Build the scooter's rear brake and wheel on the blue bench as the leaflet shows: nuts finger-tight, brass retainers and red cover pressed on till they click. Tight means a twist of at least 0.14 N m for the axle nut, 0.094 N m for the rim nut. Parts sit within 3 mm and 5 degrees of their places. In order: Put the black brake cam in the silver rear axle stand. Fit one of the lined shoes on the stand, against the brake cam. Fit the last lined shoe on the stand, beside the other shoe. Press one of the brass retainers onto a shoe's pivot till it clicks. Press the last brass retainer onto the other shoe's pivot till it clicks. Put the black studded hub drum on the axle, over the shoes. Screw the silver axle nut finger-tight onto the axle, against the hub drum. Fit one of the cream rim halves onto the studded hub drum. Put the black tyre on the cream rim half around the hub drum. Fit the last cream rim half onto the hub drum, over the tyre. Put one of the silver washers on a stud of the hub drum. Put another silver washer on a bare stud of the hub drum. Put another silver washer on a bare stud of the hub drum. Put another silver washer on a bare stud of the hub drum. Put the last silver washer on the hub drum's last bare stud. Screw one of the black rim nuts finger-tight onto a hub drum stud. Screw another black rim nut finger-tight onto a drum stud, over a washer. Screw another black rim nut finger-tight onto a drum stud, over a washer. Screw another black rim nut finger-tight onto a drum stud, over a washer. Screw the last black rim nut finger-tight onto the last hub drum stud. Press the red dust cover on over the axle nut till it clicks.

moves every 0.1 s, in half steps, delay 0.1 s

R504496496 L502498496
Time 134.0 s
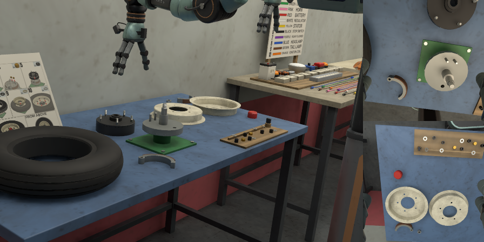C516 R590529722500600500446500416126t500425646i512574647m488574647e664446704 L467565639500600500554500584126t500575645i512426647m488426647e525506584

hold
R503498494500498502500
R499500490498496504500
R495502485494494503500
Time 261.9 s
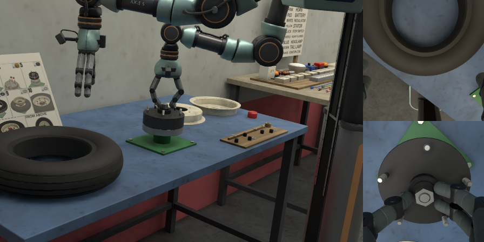C516 R496592644500600500404500473026t500478646i512521646m488521646e576541646 L445565560500600500498500600126t500575645i512426647m488426647e524506545

R502498502500382500500
R502498502500384500500
R500498500500382500500
R500498500500382500500
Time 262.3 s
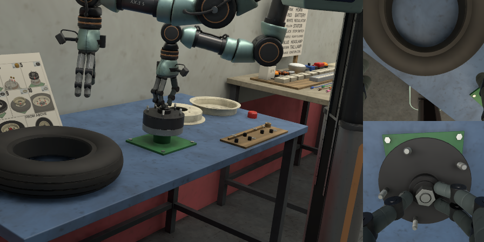C516 R496592645500600500456500410026t500478646i512521646m488521646e576541646 L445565560500600500498500600126t500575645i512426647m488426647e524506545

R500496498500382500500
R500498498500384500500
R500498498500382500500
R502498500500384500500
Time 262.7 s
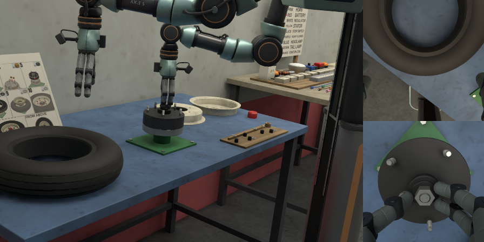C516 R495592644500600500537500407026t500478646i512521646m488521646e575541646 L445565560500600500498500600126t500575645i512426647m488426647e524506546

R502498500500382500500t500502500i500499500m500499500
R502498498500382500500t500506500i500496500m500495500
R500498496500382500500
R500498498500416500500t500506500i500496500m500495500
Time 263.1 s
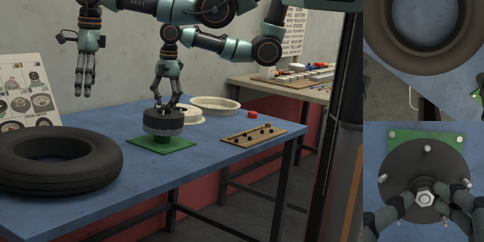C516 R495592644500600500594500465020t500481646i512518646m488518646e575541646 L445565560500600500498500600126t500575645i512426647m488426647e524506546

R502498498500460500500t500501499i500496500m500495500
Rt500503499i500500501m500499500
Rt500507497i500496499m500497499
Rt500513495i500493497m500494497
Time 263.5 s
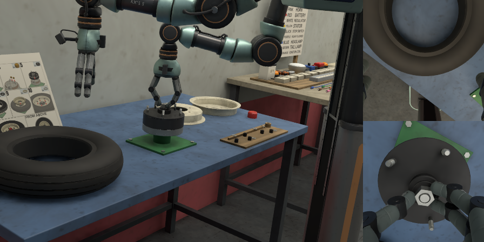C516 R495592644500600500598500483016t500483646i512517647m488515647e575541646 L445565560500600500498500600126t500575645i512426647m488426647e524506545

Rt500515494i500490496m500492497
R504498500500502500500t500515494m500492497
R504496500500534500500t500521490i500485494m500486494
R504496500502578500500t500525487i500482492m500483492
R504496500502606500500m500483493
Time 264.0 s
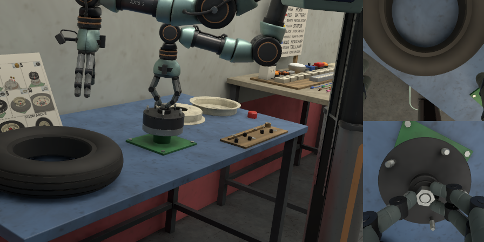C516 R495592644500600500595500468014t500484645i512516646m488514646e575541646 L445565560500600500498500600126t500575645i512426647m488426647e524506545

R504496500500616500500i500481492
R506496501500616502500
R506496501500614500500
R504496498500614500500
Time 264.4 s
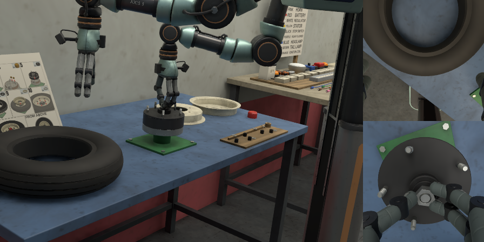C516 R495592645500600500542500409013t500485645i512516646m488514646e575541646 L445565560500600500498500600126t500575645i512426647m488426647e524506546

R504496498500614500500
R504496498502614500500
R504496498500616500500
R504496498500616500500
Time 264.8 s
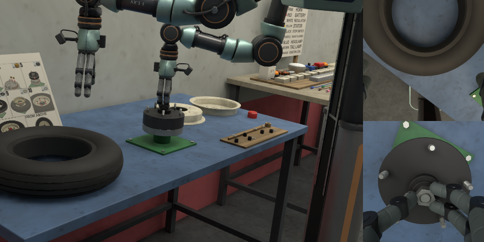C516 R496592645500600500463500407013t500485645i512516646m488514646e575541646 L445565560500600500498500600126t500575645i512426647m488426647e524506546

R504496498500614500500
R502496498502592500500
R502496498502560500500
R502496498500540500500
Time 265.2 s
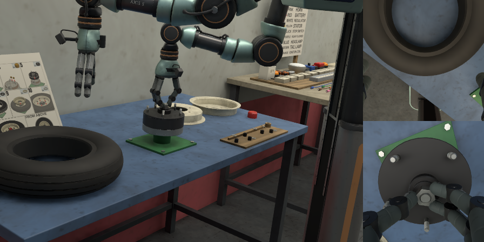C516 R496592644500600500411500454013t500485645i512516646m488514646e576541646 L445565560500600500498500600126t500575645i512426647m488426647e524506546

R502496498500534500500
R502496498500532500500
R502496498500532500500
R502496498500532500500
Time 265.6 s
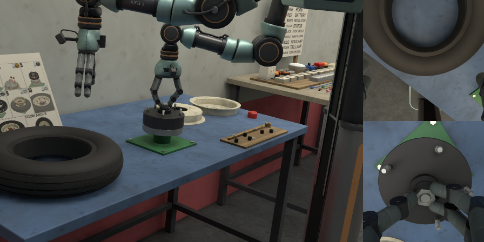C516 R496592644500600500403500477013t500485645i512516646m488514646e576541646 L445565560500600500498500600126t500575645i512426647m488426647e524506546

R502496498500532500500
R502496498500532500500
R502494500500532500500
R502494500500532500500
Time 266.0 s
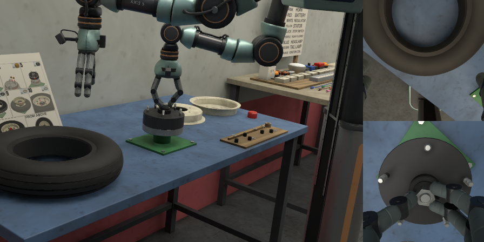C516 R496592644500600500400500501013t500485645i512516646m488514646e576541646 L445565560500600500498500600126t500575645i512426647m488426647e524506545

R500496498502532500500
R500496498502534500500
R502494498500534500500
R500496498500532502500
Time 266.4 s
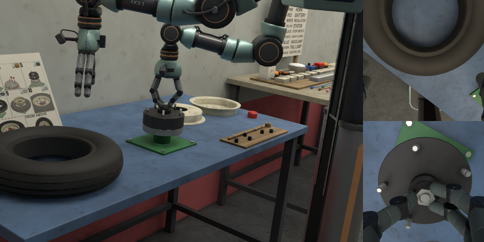C516 R496592644501600500403500524013t500485645i512515646m488513646e575541646 L445565560500600500498500600126t500575645i512426647m488426647e524506545

R500496498500532502500
R500496498500534500500
R500496498500534500500
R502498498500488500500
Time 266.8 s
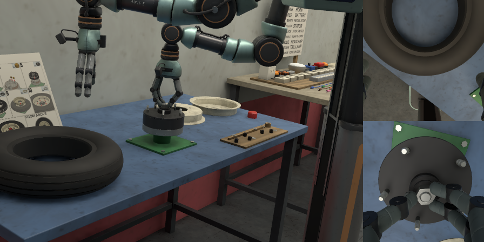C516 R496592644500600500411500545013t500484645i512515646m488514646e576541646 L445565560500600500498500600126t500575645i512426647m488426647e524506545

hold
R502498500
hold
hold
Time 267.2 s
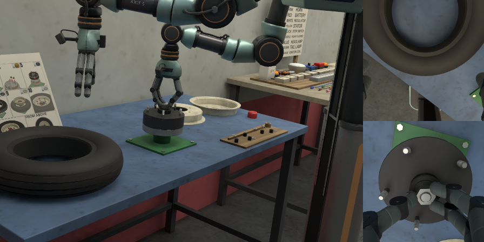C516 R496592644500600500407500537013t500485645i512516646m488514646e576541646 L445565560500600500498500600126t500575645i512426647m488426647e524506545

R500498498500508500500
R498496498500514500500
R498496498500512500500
hold
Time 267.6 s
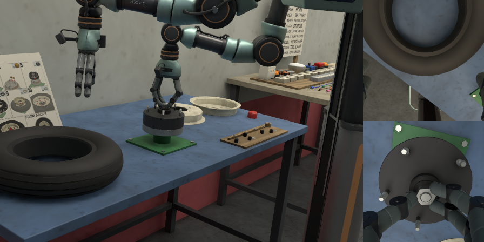C516 R496592644500600500410500543013t500484645i512515646m488514646e576541646 L445565560500600500498500600126t500575645i512426647m488426647e524506545

hold
R498496498500500502500t500518492i500485494m500487495
Rt500506498i500495498m500495498
Rt500499500i500501500m500501500
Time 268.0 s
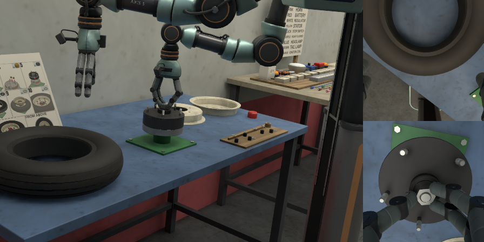C516 R496592644500600500410500543014t500484645i512515646m488515646e576541646 L445565560500600500498500600126t500575645i512426647m488426647e524506545

Rt500498500i500502500m500502500
Rt500498499i500504500m500503500
Rt500498499i500504500m500504500
Ri500503500m500503500
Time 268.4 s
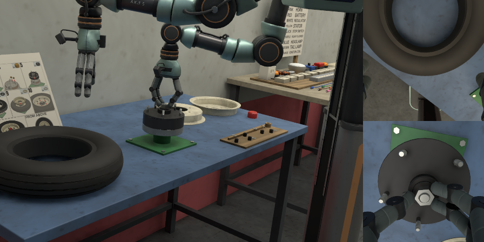C516 R496592644500600500410500543021t500480645i512518646m488517646e576541646 L445565560500600500498500600126t500575645i512426647m488426647e524506545

R502498500500492500500
R502498500500454500500
R504500502500410500500
R504500502500386500500
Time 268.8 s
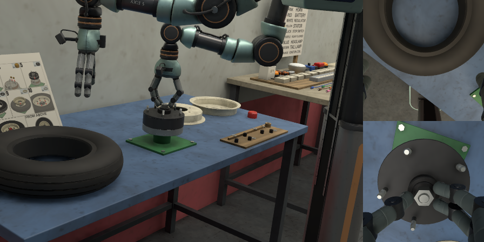C516 R496592644500600500401500513023t500479645i512520646m488519646e576541646 L445565560500600500498500600126t500575645i512426647m488426647e524506545

R502498500502382500500m500501500
R502498500502380500500t500499500
R500498500500378500500i500501500
R502498500500378500500m500501500
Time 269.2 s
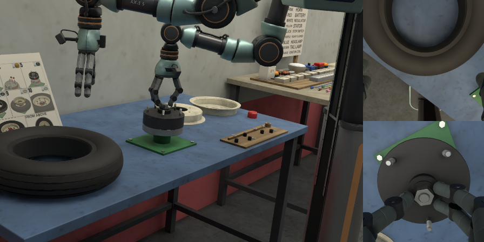C516 R496592644500600500425500434024t500479645i512520646m488520646e576541646 L445565560500600500498500600126t500575645i512426647m488426647e524506546

R500498500500380500500
R502498500500378500500
R500498500500380500500
R500498500500382500500
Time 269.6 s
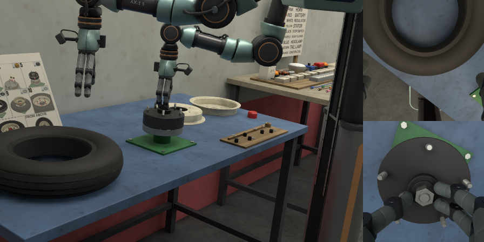C516 R496592644500600500500500400025t500478645i512521646m488521646e575541646 L445565560500600500498500600126t500575645i512426647m488426647e524506546

R500498498500380500500
R502498498502380500500
R502498498502380500500t500503500i500497500m500496500
R500498498500382500500i500496500
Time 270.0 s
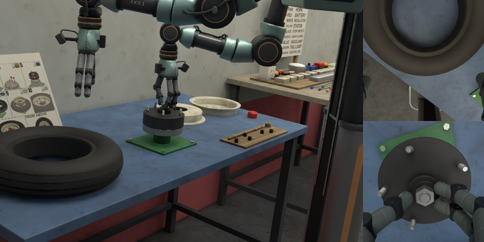C516 R495592644500600500576500434025t500479645i512521646m488520646e575541646 L445565560500600500498500600126t500575645i512426647m488426647e524506546

R500498498500390500500m500496500
R502498498500428500500t500503500i500496500m500495500
R502498498500470500500t500503500i500496500
Rt500503500i500499500
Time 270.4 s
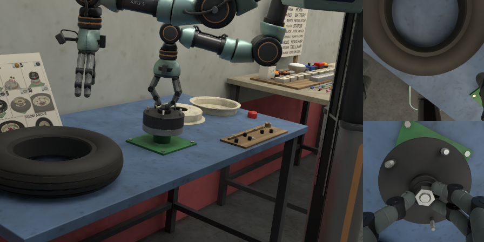C516 R495592644500600500598500482017t500482645i512517647m488516647e575541646 L445565560500600500498500600126t500575645i512426647m488426647e524506545

Rt500504499i500497499m500497499
Rt500513495i500489496m500490496
R502498500t500521489i500482492m500483492
R502498500500502502500t500522489i500481492m500482492
R502496500500510502500t500523489i500480492m500482493
R502496500500520500500t500522489m500483493
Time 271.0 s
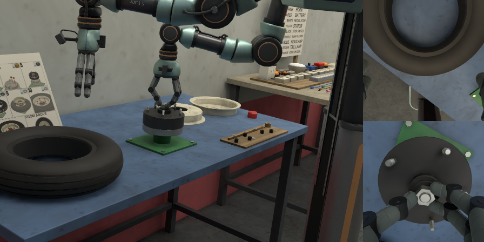C516 R495592644500600500598500480013t500485644i512516646m488513646e575541646 L445565560500600500498500600126t500575645i512426647m488426647e524506545

R502496500500528500500
R502496500500532500500
R504496500500534500500
R502498500500496500500
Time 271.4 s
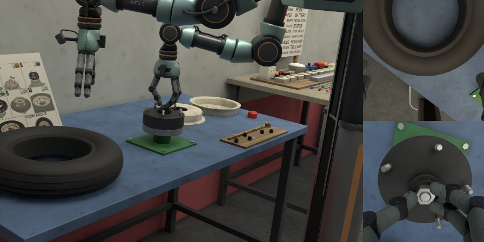C516 R495592644500600500592500460013t500484644i512515646m488513646e575541646 L445565560500600500498500600126t500575645i512426647m488426647e524506545

hold
hold
hold
hold
R504498502500510500500
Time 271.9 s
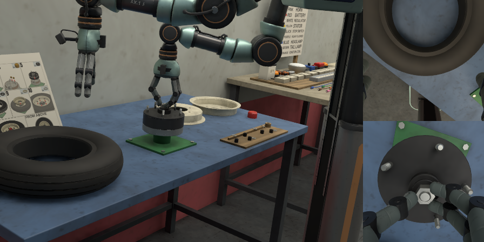C516 R495592644500600500595500468012t500484644i512515646m488512646e575541646 L445565560500600500498500600126t500575645i512426647m488426647e524506546

R506496505500520500500
R506496505502524502500
R506496505502524500500
R506498505500524500500
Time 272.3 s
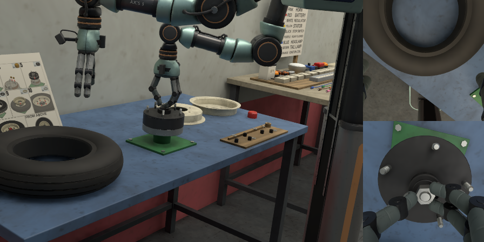C516 R495592644500600500590500457013t500484644i512515646m488514646e575541646 L445565560500600500498500600126t500575645i512426647m488426647e524506545

R506498503500524500500
R506498501500516500500i500482492m500480491
Rt500520491i500486494m500481492
R502498500500502500500t500522489i500484493m500480491
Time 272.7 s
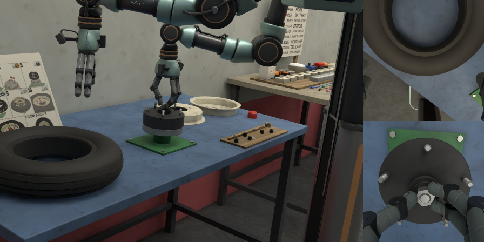C516 R495592644500600500584500445013t500484644i512513646m488515646e575541646 L445565560500600500498500600126t500575645i512426647m488426647e524506546

hold
Rt500517492i500489495m500484493
Rt500517493
R502498500500510500500t500518492i500488495m500483493
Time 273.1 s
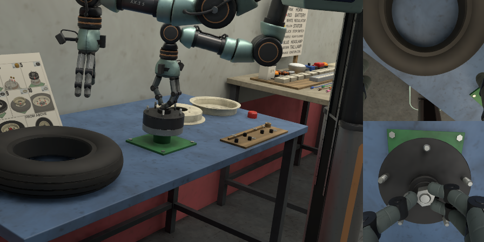C516 R495592644500600500583500445013t500484644i512513646m488515646e575541646 L445565560500600500498500600126t500575645i512426647m488426647e524506546

R502498500500522500500
R502498500500530500500m500482493
R502498500500530500500t500521490i500486493m500479491
R502498500500530500500t500523489i500485493m500477490
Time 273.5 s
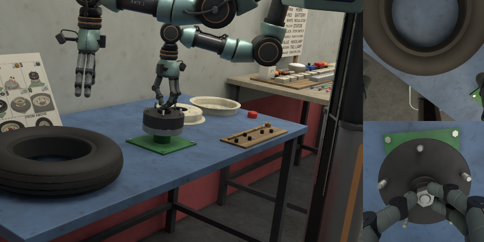C516 R496592645500600500572500431012t500485644i512512646m488516647e575541647 L445565560500600500498500600126t500575645i512426647m488426647e524506546

R502498500500528500500t500525487i500483492m500474488
R500498498500522500500i500484493
R500496498500516500500i500485493
R500496498500512500500
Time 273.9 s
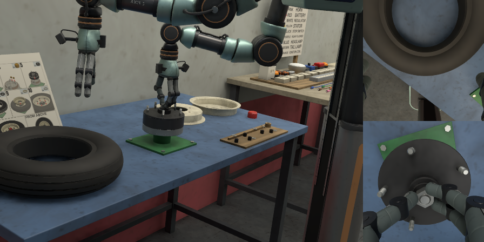C516 R496592645500600500561500421011t500485644i512510645m488517647e575541647 L445565560500600500498500600126t500575645i512426647m488426647e524506545

R500498498502510500500
R500498498502510500500
R500496498500512502500
R500496498500512502500
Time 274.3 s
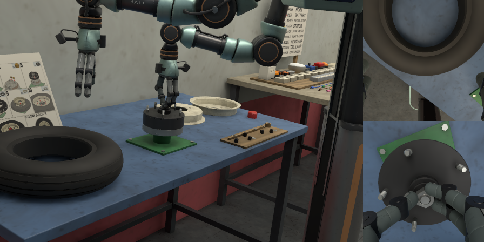C516 R496592645500600500555500417011t500485644i512510645m488517647e575541646 L445565560500600500498500600126t500575645i512426647m488426647e524506545

R500496498500510500500
R500496498500510500500i500487494m500472487
R500496498500512500500
R500496498500512502500
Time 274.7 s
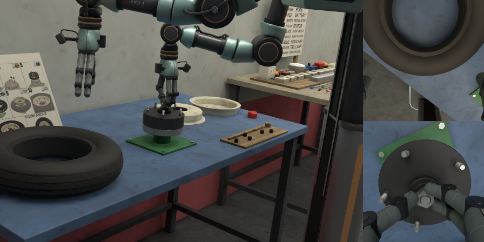C516 R496592645500600500549500413011t500485644i512509645m488517647e575541647 L445565560500600500498500600126t500575645i512426647m488426647e524506545

R498496498500512502500
R498496498500518502500
R498496498500524500500
R502498498500494500500
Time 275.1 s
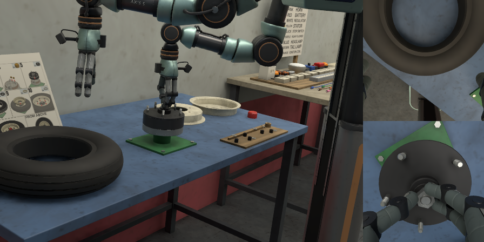C516 R496592645500600500539500408011t500485644i512509645m488517647e575541647 L445565560500600500498500600126t500575645i512426647m488426647e524506545

hold
hold
hold
hold
R500498496500506502500
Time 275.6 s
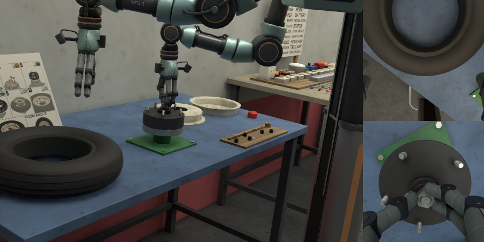C516 R496592645500600500546500411011t500485644i512509645m488517647e575541647 L445565560500600500498500600126t500575645i512426647m488426647e524506545

R499498494502512502500
R497496494500514502500i500489495m500472486
R497496494500514500500
R496498496500510500500
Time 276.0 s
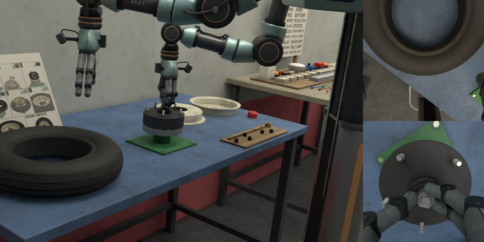C516 R496592645500600500538500408011t500485644i512509645m488517647e575541646 L445564560500600500498500600126t500575645i512426647m488426647e524506546

hold
hold
hold
R500498498500500500500
hold
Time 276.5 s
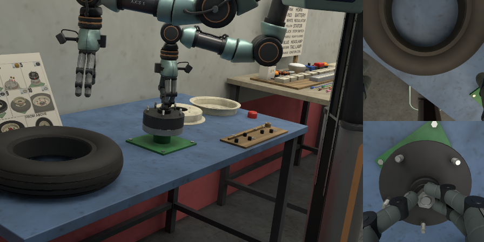C516 R496592645501600500537500407011t500485644i512509645m488517647e575541647 L445565560500600500498500600126t500575645i512426647m488426647e524506545

Ri500490495m500471485
hold
R502498498500500500500
hold
hold
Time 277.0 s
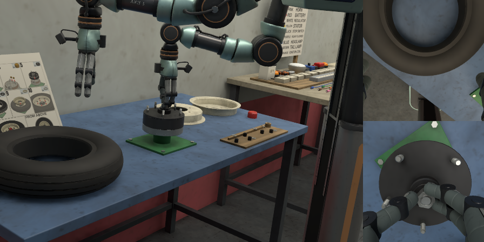C516 R496592645501600500538500407011t500485644i512509645m488517647e575541647 L445565560500600500498500600126t500575645i512426647m488426647e524506545

hold
R502498498500500500500
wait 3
Ri500491496m500470485
Rt500514494i500495498m500483493
R498496496502504502500t500501500i500499500m500498500
R497496494502506504500t500499500i500501500m500501500
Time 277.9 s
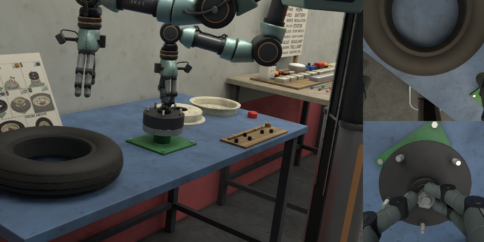C516 R496592645501600500538500407012t500484644i512509645m488518647e575541647 L445565560500600500498500600126t500575645i512426647m488426647e524506545

Rt500497500i500503500m500502500
Rt500497500i500505500m500503500
Rt500496500i500511501m500504500
Rt500495500i500514501m500504499
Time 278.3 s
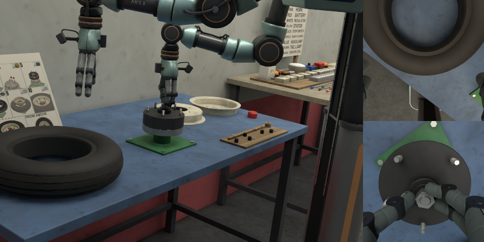C516 R496592645500600500536500407019t500480645i512512645m488521647e576541646 L445565560500600500498500600126t500575645i512426647m488426647e524506546

Ri500514501m500501499
Rt500499501i500508501
Ri500502500
Ri500498500
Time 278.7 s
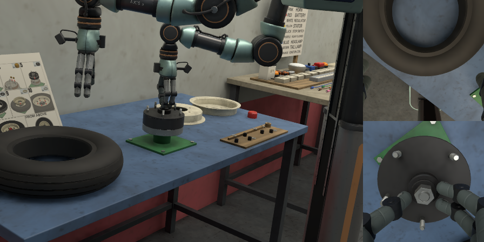C516 R495592644500600500536500407029t500477646i512525646m488522646e575541646 L445565560500600500498500600126t500575645i512426647m488426647e524506545

R506498501
R504498500
hold
hold
R502478504500502500500t500492499i500507500m500507500
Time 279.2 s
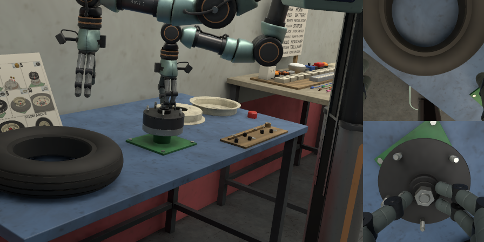C516 R496592644499600500536500407028t500478646i512522646m488522646e576541646 L445565560500600500498500600126t500575645i512426647m488426647e524506545

R504460516502506500500t500484499i500516500m500515500
R507464551504516502500t500480499i500519500m500519500
R510484587508528503500t500486500
R512508610510536501500i500508500
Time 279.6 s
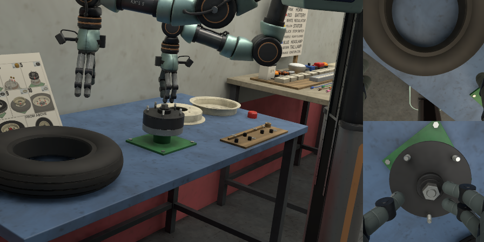C516 R496586651499600502528503404058t500462645i512537646m488537647e576541656 L445565559500600500498500600126t500575645i512426647m488426647e524506546

R509524613510538501500
R510536609510536501500t500499500
R510540603512536501500
R510540603512536501500
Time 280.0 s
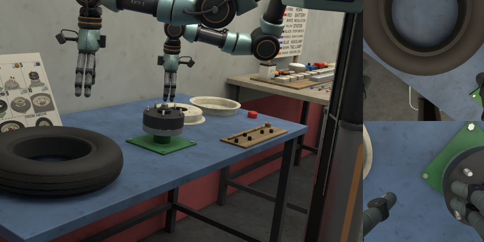C516 R498592675500600510502510401067t500457645i512542646m488542646e578536673 L445565560500600500498500600126t500575645i512426647m488426647e524506545

R510540603512536499500
R510542605512536499500
R508542605510536499500
R508540605510536497500
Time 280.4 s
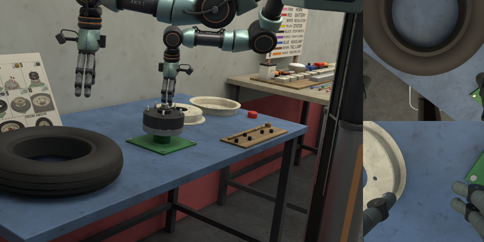C516 R500601697504598517477518404067t500457645i512542646m488542646e575532683 L445565560500600500498500600126t500575645i512426647m488426647e524506545

R508538601510534497500
R508532581510528497500
R506522559508522499500
R505510533
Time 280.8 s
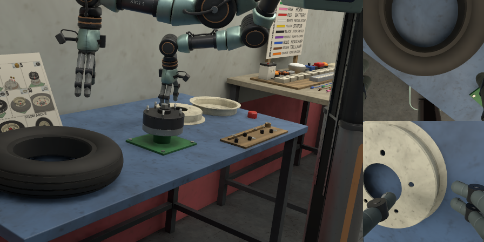C516 R501609717512597522456525414067t500457645i512542646m488542646e568528686 L445565560500600500498500600126t500575645i512426647m488426647e524506545

R503500510502504500500
hold
hold
hold
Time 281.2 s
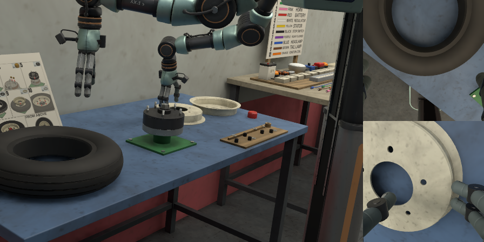C516 R501610719512597522453526415067t500457645i512542646m488542646e567528686 L445565560500600500498500600126t500575645i512426647m488426647e524506545

R502498498
R500498496
hold
hold
hold
